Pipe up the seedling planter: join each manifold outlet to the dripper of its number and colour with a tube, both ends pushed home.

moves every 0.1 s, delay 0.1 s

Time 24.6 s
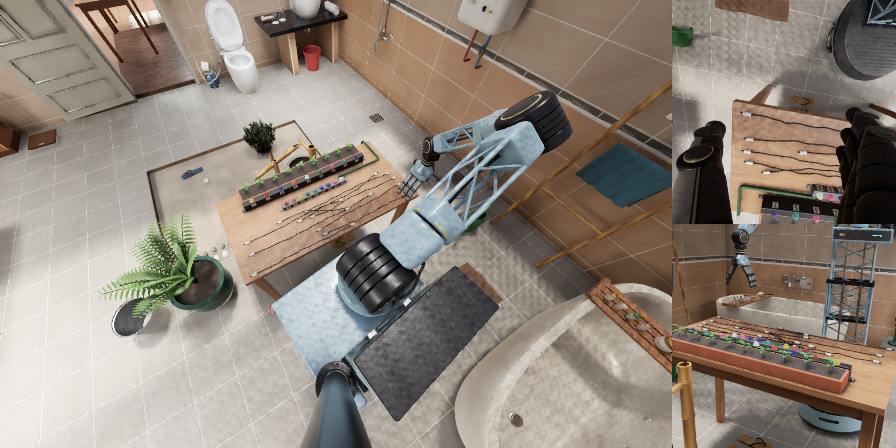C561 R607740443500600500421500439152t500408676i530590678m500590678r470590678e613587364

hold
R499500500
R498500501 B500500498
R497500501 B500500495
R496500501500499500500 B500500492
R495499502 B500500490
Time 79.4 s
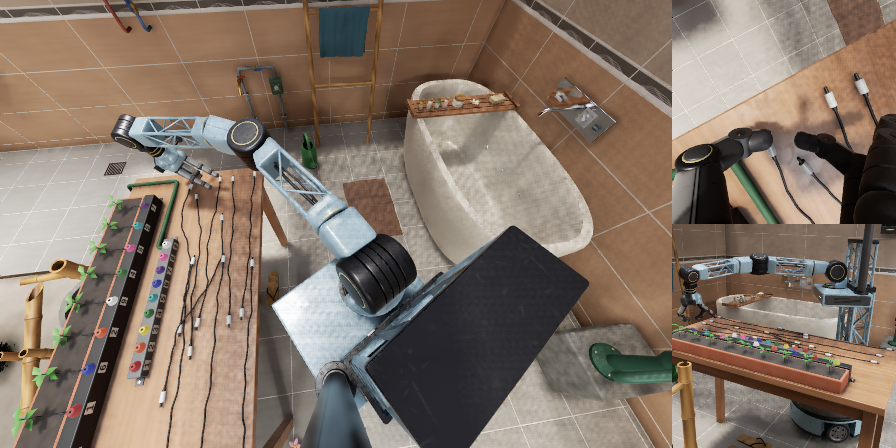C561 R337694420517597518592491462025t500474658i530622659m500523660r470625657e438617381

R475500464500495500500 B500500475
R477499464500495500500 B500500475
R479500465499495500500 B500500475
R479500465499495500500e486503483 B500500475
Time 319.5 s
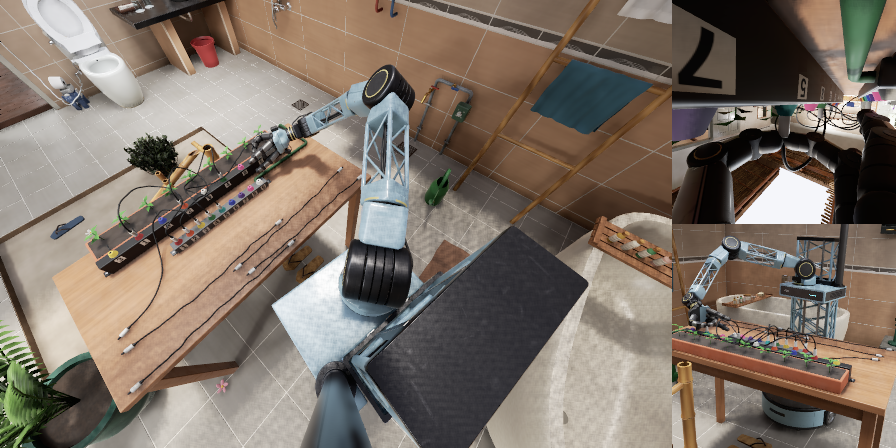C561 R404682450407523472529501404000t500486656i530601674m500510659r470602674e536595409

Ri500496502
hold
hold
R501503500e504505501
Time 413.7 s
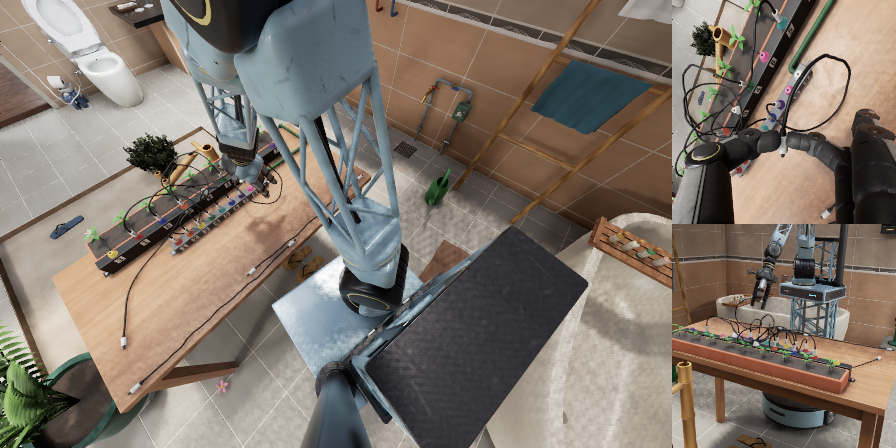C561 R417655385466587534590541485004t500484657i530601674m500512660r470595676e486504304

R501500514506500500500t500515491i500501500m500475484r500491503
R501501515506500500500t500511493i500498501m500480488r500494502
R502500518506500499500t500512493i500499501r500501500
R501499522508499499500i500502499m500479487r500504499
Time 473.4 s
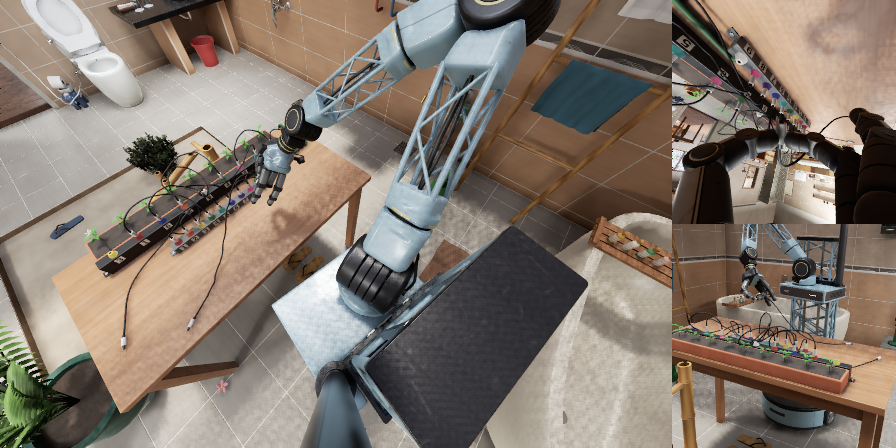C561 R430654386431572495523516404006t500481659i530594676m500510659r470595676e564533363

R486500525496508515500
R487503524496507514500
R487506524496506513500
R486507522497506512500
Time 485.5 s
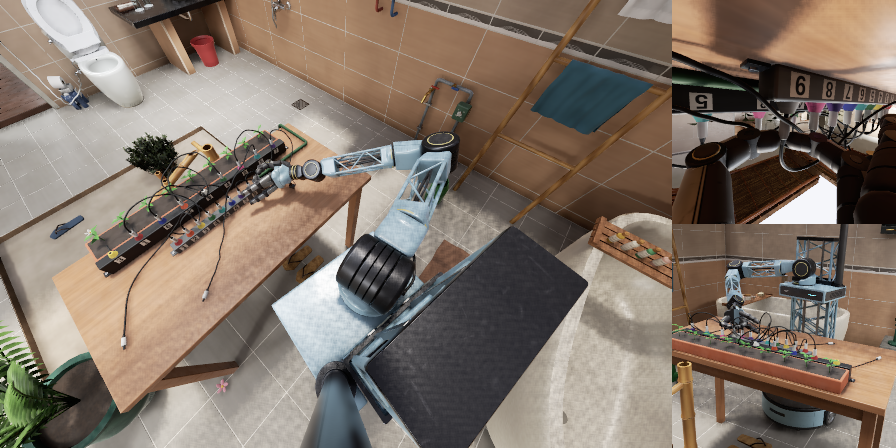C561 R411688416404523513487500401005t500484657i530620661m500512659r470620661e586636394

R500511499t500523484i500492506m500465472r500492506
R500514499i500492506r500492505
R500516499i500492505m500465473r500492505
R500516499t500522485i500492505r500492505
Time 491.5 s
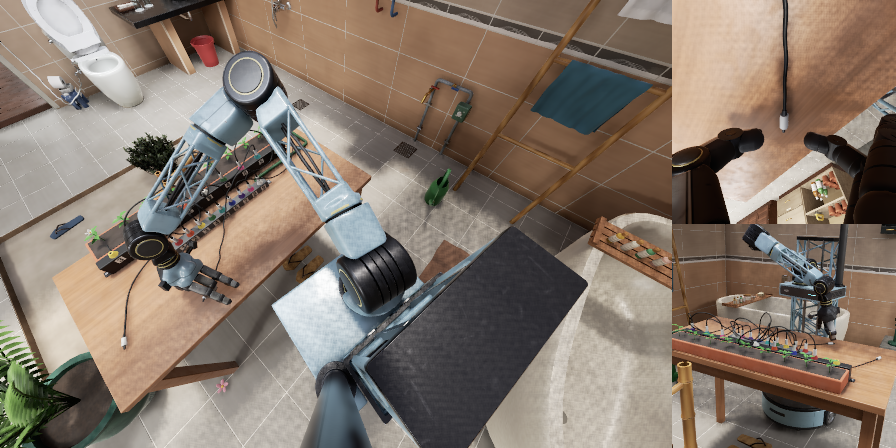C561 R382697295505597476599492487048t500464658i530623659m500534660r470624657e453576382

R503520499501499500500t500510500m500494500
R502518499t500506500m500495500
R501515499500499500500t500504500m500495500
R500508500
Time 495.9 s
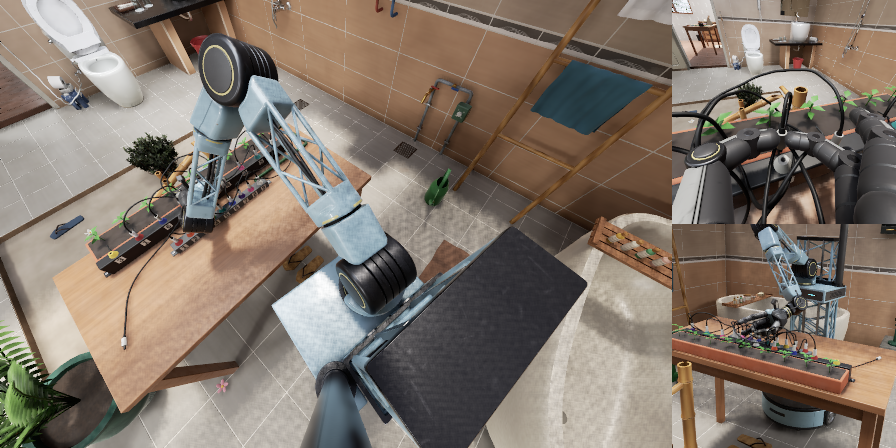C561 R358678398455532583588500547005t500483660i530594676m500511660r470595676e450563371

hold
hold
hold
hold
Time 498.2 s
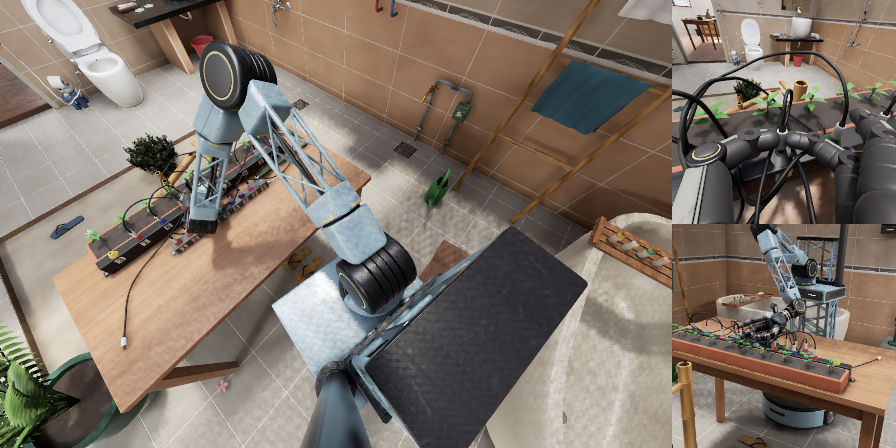C561 R359683398455534583588498548005t500483659i530594676m500511661r470595676e449565372

R503506497
hold
R503506497
hold
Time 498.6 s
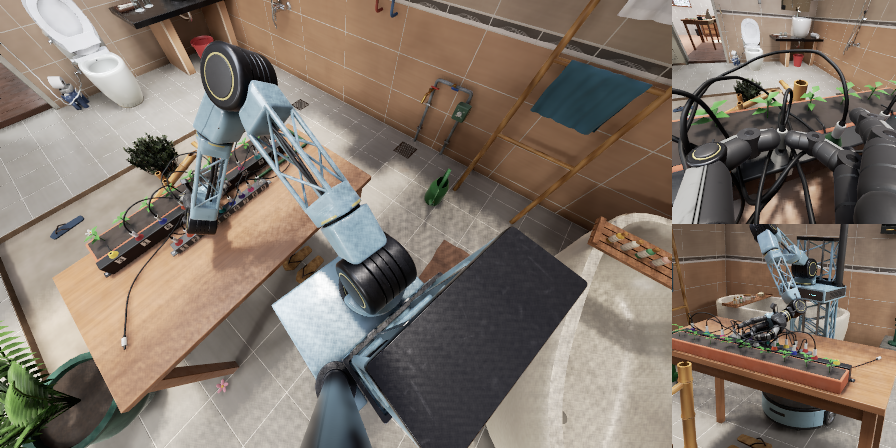C561 R359683398455534583588499548005t500483660i530594676m500511662r470595676e449566372

R502506498
Rt500528479m500461465
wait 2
R502507498
R503508497
R503508496
R503509496
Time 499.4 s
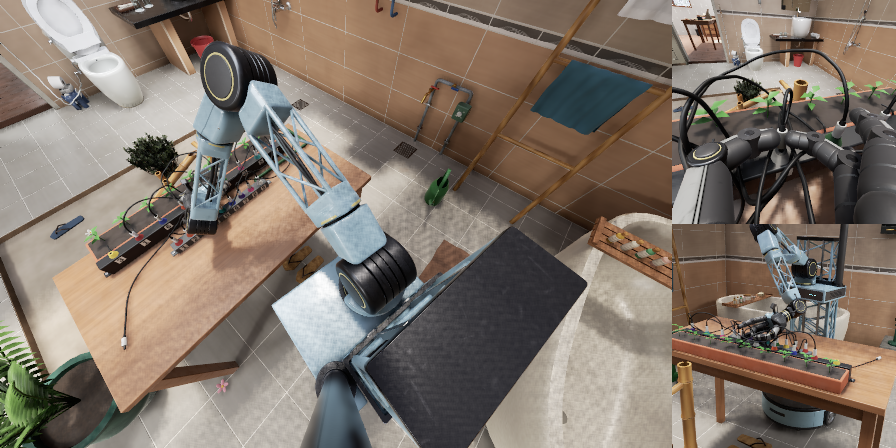C561 R359684398455534583588499548005t500483660i530594676m500511662r470595676e449566372

R504509495
R504509494
R503508496
hold
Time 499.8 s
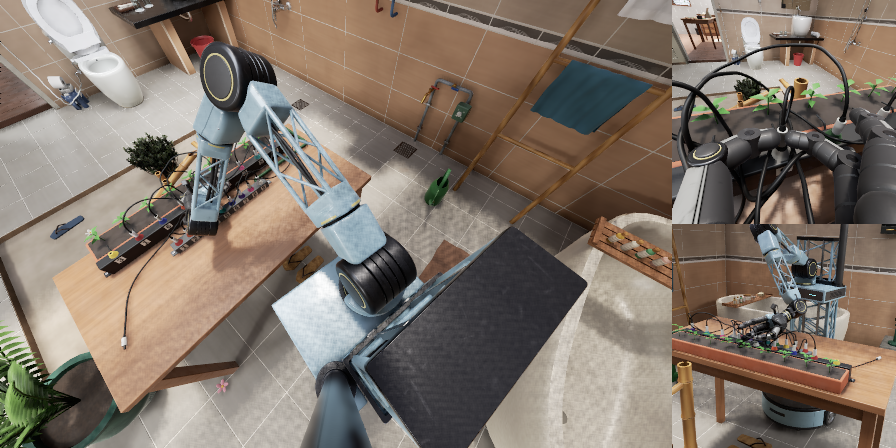C561 R359684397455535582588499548005t500483660i530594676m500511663r470595676e449566372

R501506500
hold
hold
hold
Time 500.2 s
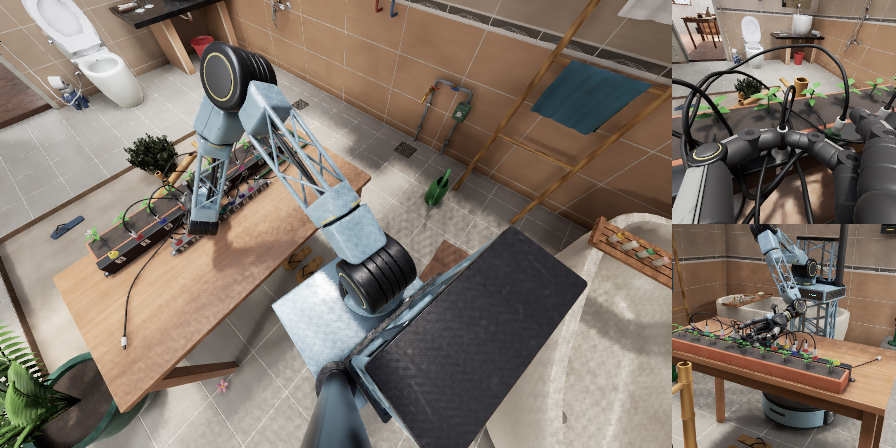C561 R359685397455535582588499548005t500483661i530594676m500511662r470595676e449566372

hold
hold
R501503500t500527480i500502500m500462467r500501499
R500502500t500517487i500511495m500475480r500511494
R500501500t500501496i500522488m500497493r500517491
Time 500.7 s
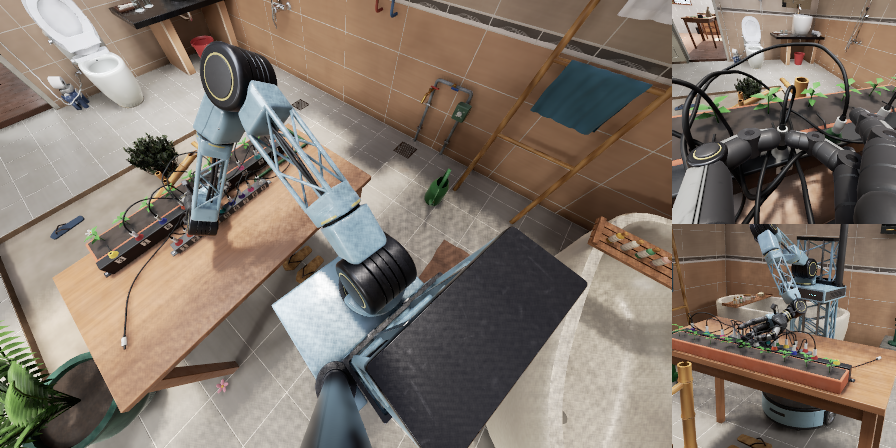C561 R359685397455536582588499548005t500483661i530595676m500511662r470595676e449566372

R500500500t500493499i500522486m500509498r500523486
R500496501t500493499i500516489m500511498r500521485e499503500
R499492502t500493498i500512490m500512500r500519484e501500500
R497490504502501502500t500497499m500505501r500515486e501498500
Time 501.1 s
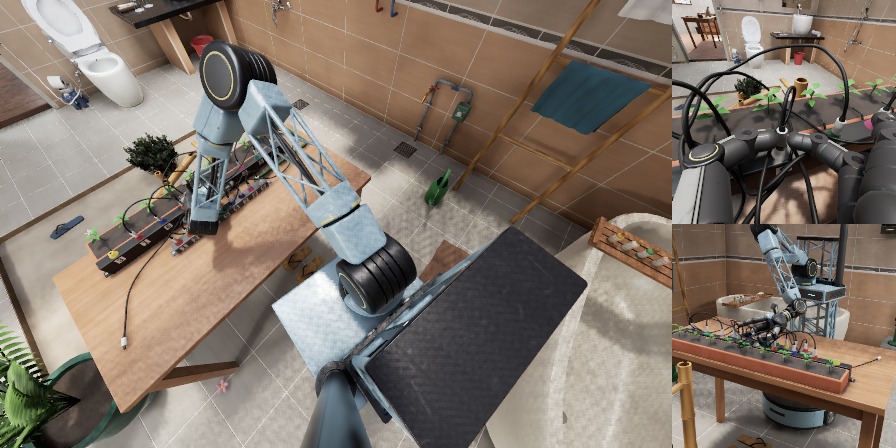C561 R360684397455535582588499548014t500479659i530617663m500517660r470617664e449565372

R496490505i500505496r500511489
hold
Rm500499500r500503498
Rr500502499
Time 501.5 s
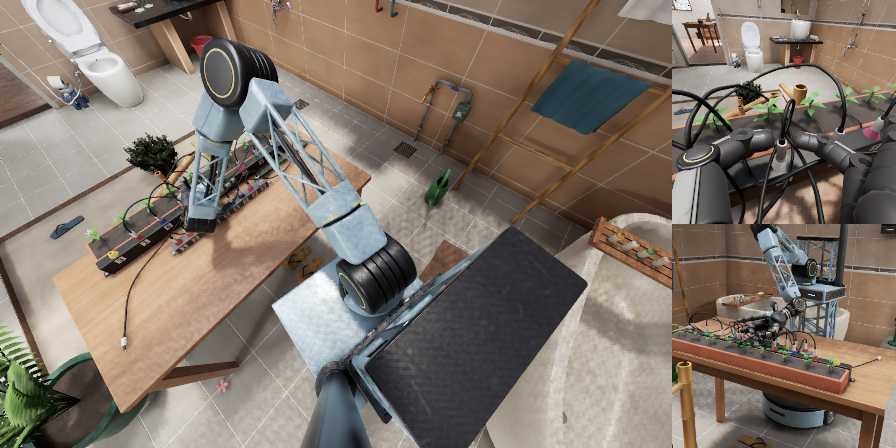C561 R358680399455533583588499548022t500476658i530625657m500522660r470629652e450564372

Rr500501499
R500500500r500501500
Rr500499501
Rt500502500m500497500r500496504
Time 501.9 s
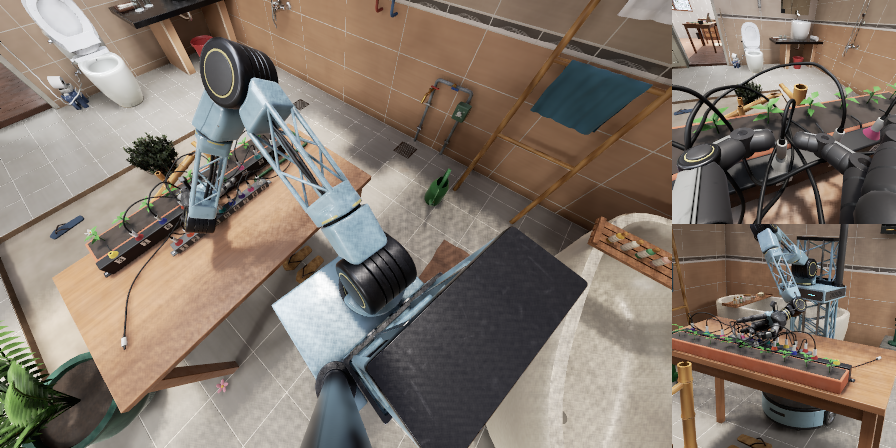C561 R358680399455533583588499548022t500476658i530625657m500522660r470630652e450564372

Rt500505500m500495500r500495505
R500501499m500495500
Rt500504500m500495500
Rt500503500m500495500
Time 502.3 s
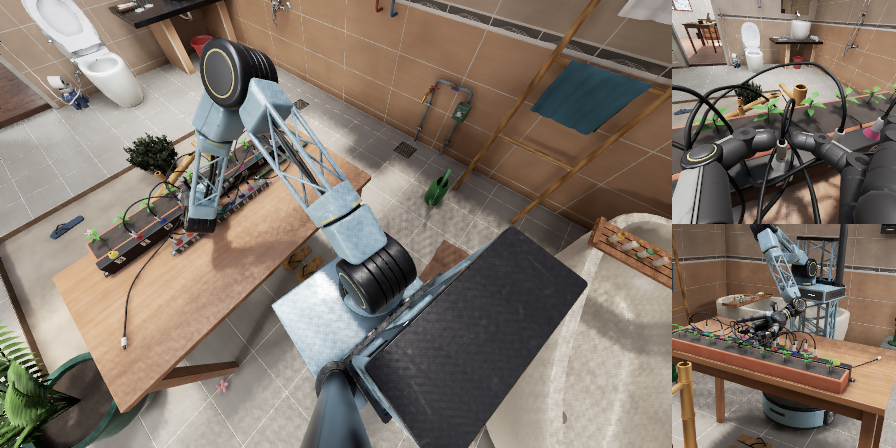C561 R358681399455533583588499548015t500480658i530625657m500518660r470623658e450564372

Rt500503500m500495500
Rt500504500m500495500
Rt500504500m500495500
R500500499t500504500m500495500
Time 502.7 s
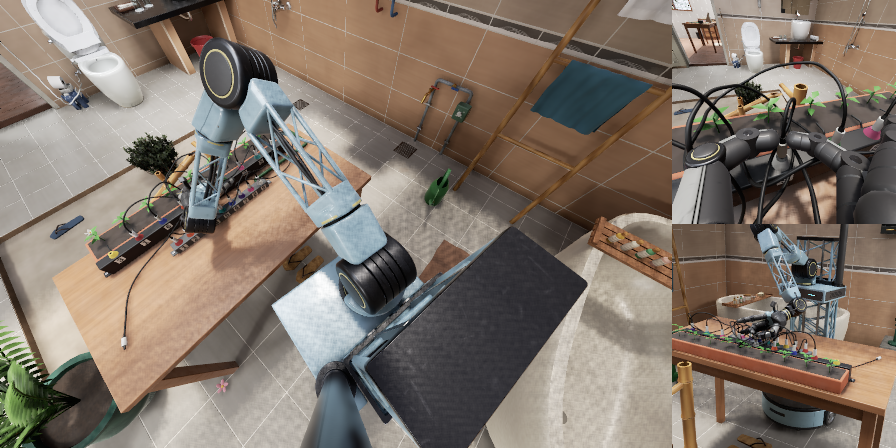C561 R358681399455533583588499548006t500483658i530625657m500512660r470624658e450564372

R501500497t500501499m500497498
R502501496t500511493i500496503m500482488r500498501
R502504497t500520486i500493506m500469476r500495504
R501507498t500525482i500493506m500463468r500492507
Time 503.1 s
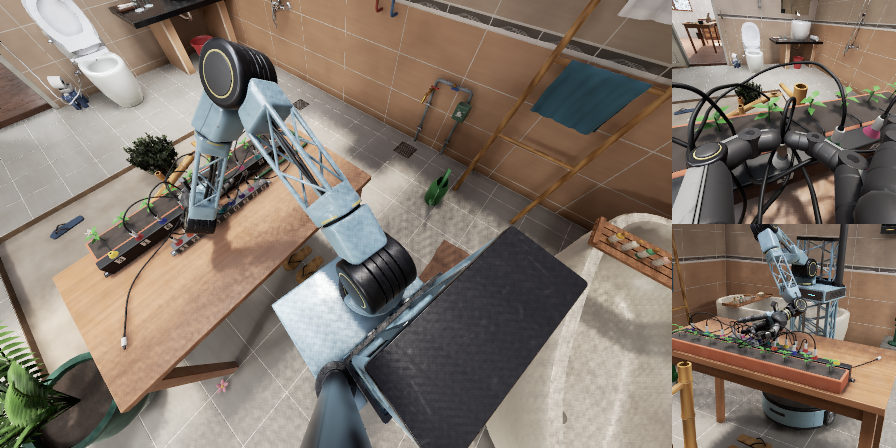C561 R359681398455533583588499548003t500484658i530624658m500511661r470623659e450564372

R501510498i500492506r500493506
R501512498i500492506r500494504
R502515498i500492506r500495504
R502517498i500492505r500497502e496513505
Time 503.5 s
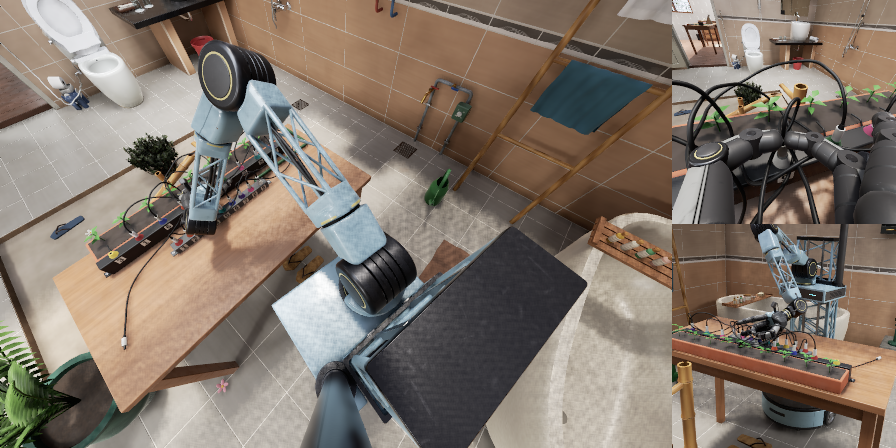C561 R358681398455532583588500548000t500486658i530614665m500510660r470612668e448565372

R502517497i500492505
Ri500492505m500463469r500499500
R503512497i500492505r500498501
R503508497i500493504r500497502
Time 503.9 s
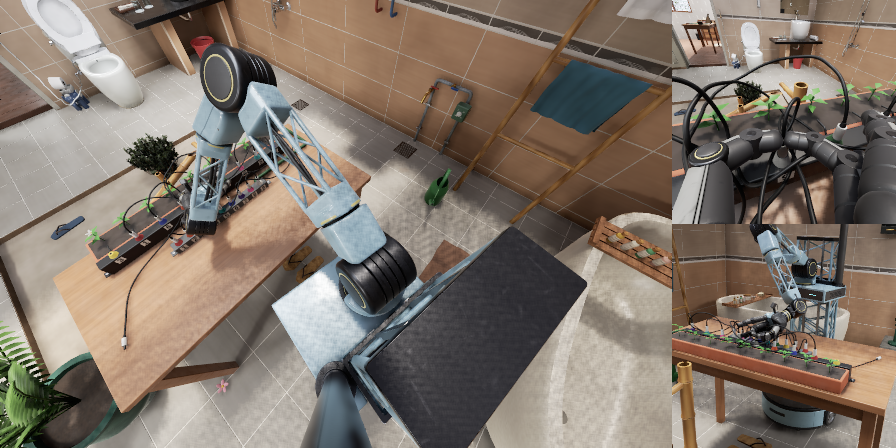C561 R358683398455533583588500547000t500486657i530605671m500510660r470608670e448566373

R502507497i500496502r500494503
hold
Rt500524483i500498500r500497502
Ri500498501r500496502
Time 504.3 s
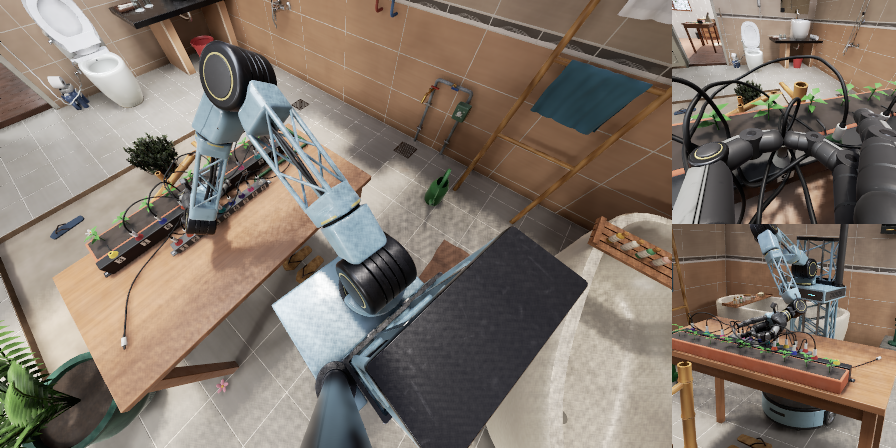C561 R358682398455533583588500547000t500486658i530598675m500509661r470603673e449565372

R502506497
R501503499i500497501r500498501
R501500500i500498501m500463468r500498501
R501498500
R500497500
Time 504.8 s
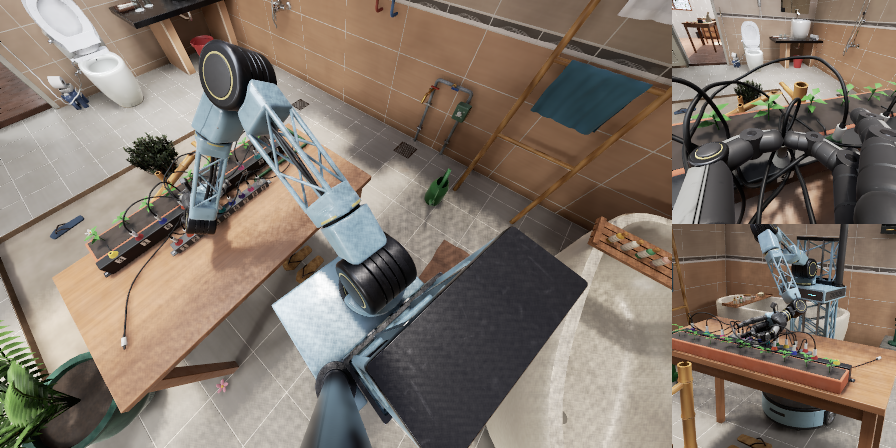C561 R359682398455533583588500548000t500486658i530595676m500509661r470600674e449565372

hold
hold
R501499499i500499500r500498501
Rt500518487i500504498m500470476r500502498e502501503
Rt500500495i500515491m500494491r500513492
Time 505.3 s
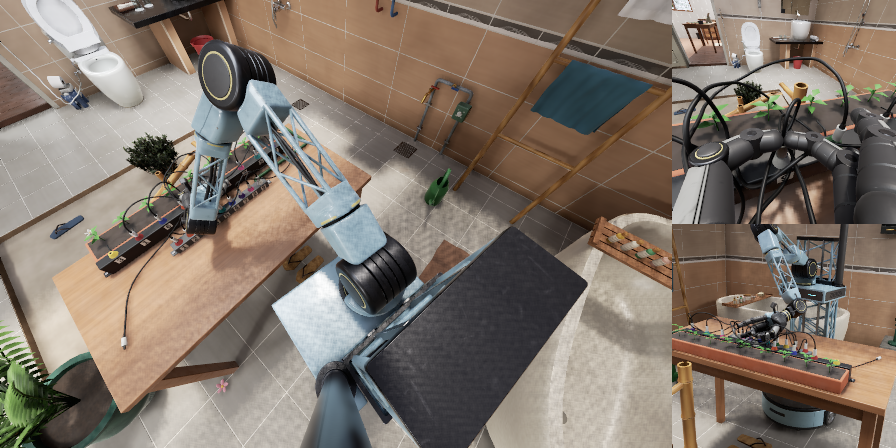C561 R359682398455533583588499548000t500487658i530595676m500509661r470599675e449565371

R501497499t500483500i500517491m500519499r500520487
R501495498t500477502i500525483m500526500r500520486
R502493495t500476503i500517488m500529502r500518485
R508488486t500486502m500515501r500514487
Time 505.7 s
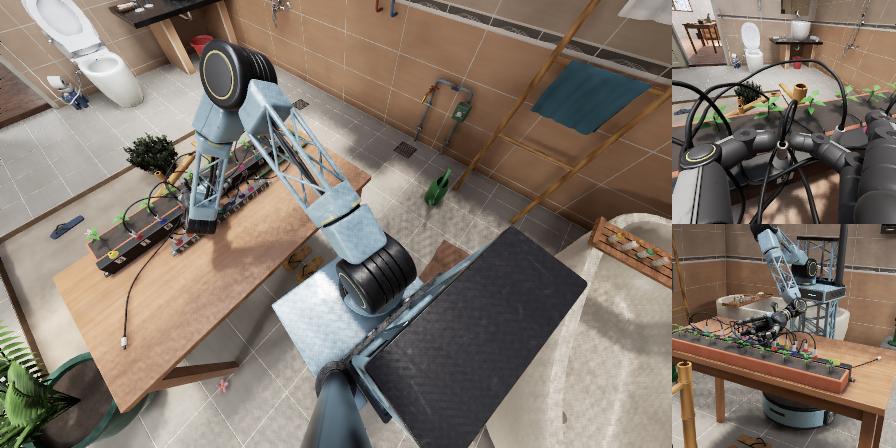C561 R359681398455533583588499548022t500476657i530613666m500521659r470616664e450564372

R514480475t500494501i500504496m500504500r500511490e506480490
R519467464t500499500i500502498e510470484
R520457460t500501499e514461478
R514445464i500504496r500501500e520453473
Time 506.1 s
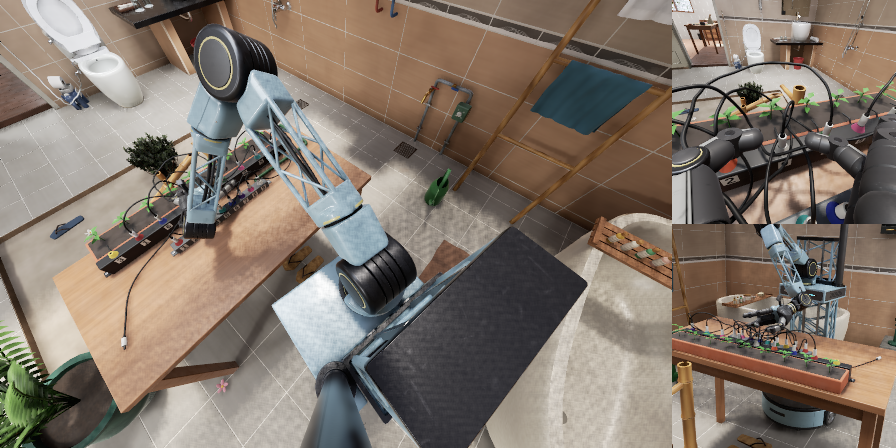C561 R364673389455533583588500548050t500462659i530622660m500536660r470630651e452556368

R506441470499501499500r500495505e524452470
R495449464496501498500r500494506e518459469
R485462450492502496500i500504496e507470469
R478477440487503494500e497482473
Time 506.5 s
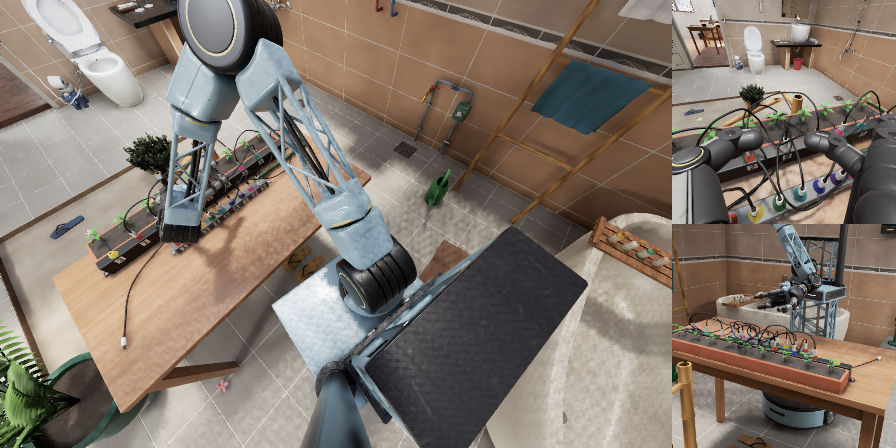C561 R366651374455535582588500548049t500463658i530622660m500535660r470626656e460538356

R477487436484503492500e492491479
R477493436483502491500e488499485
R477496435482502491500e484505490
R476498435480503490500e480511494
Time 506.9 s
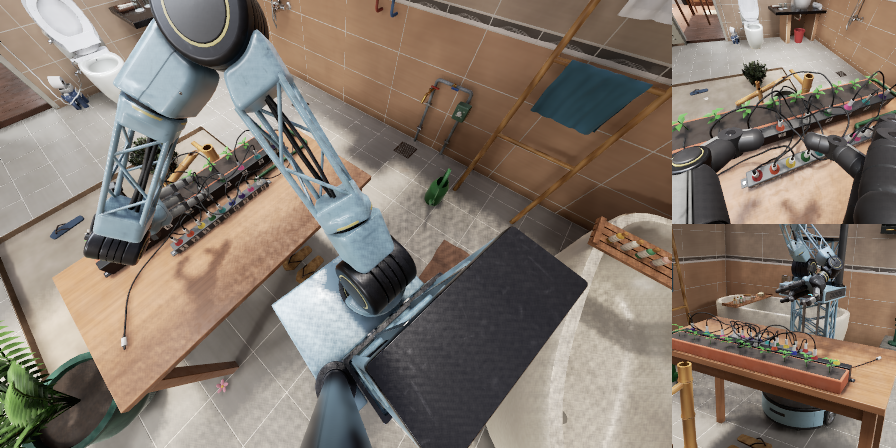C561 R358644348463555575590500544048t500463658i530622660m500535660r470623658e458533347

R476498436479503490500e476515496
R476501436479503490500e472521498
R476504437479503490500e469526498
R476510438478503489500e465533498
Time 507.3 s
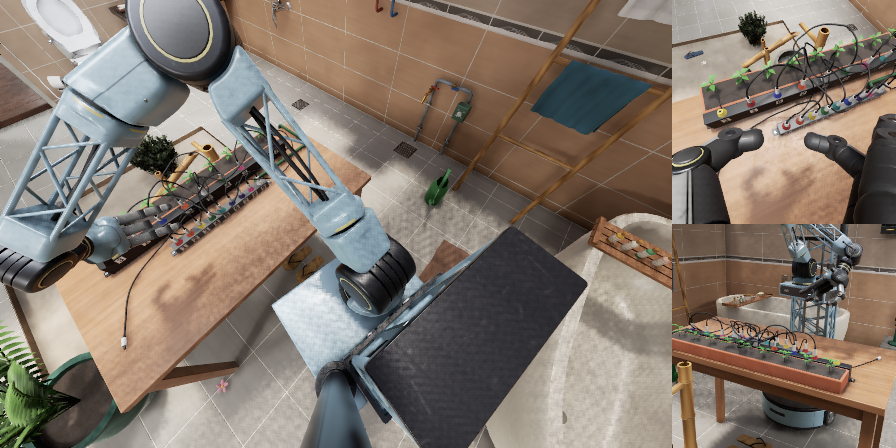C561 R349644321475578558592499540048t500463658i530622660m500535660r470623658e448539344

R477516440478503489500e463538498
R478525442478503490500e461543498
R479533446478503490500e461548498
R480541451479503491500e463553499
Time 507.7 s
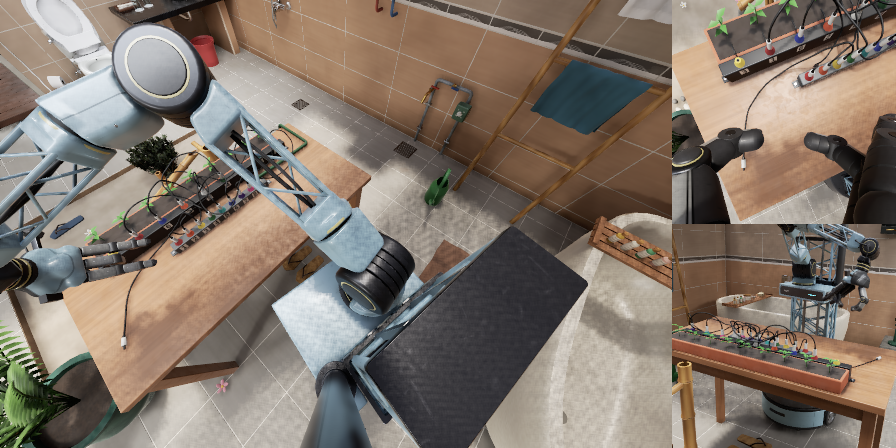C561 R340650295491594532593497536048t500463658i530622660m500535660r470623658e433553342

R482548456480503491500e466556500
R484554460481503491500e469559500
R485558464481503492500e472561500
R486561467482503493500e476563500
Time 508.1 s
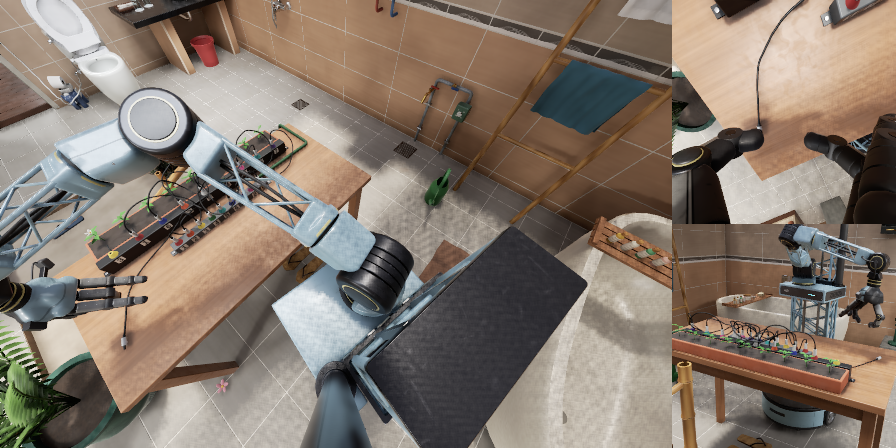C561 R333668275505600505594493533048t500463658i530622660m500535660r470623658e418575341

R488560471484502494500e478562497
R491549476489501496500
R494536483494501498500
R497518491
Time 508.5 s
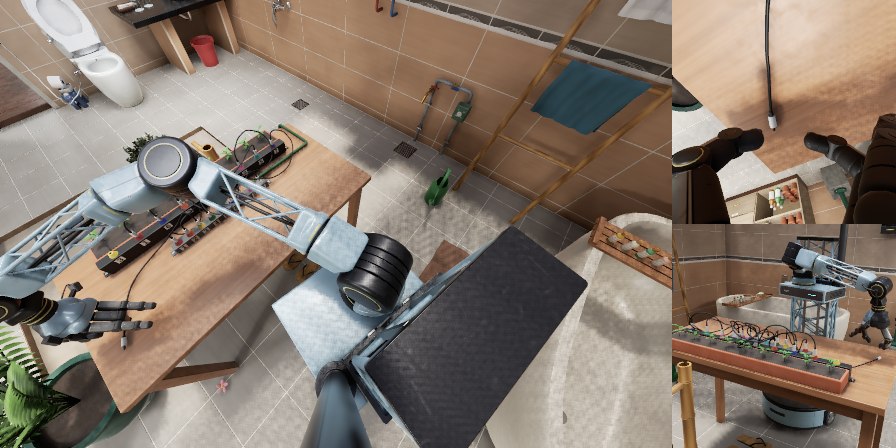C561 R328691262515598484594491533048t500463658i530622660m500535660r470623658e410598339

R499507497
hold
hold
R499506498500496500500t500501500i500503497m500498500r500502498
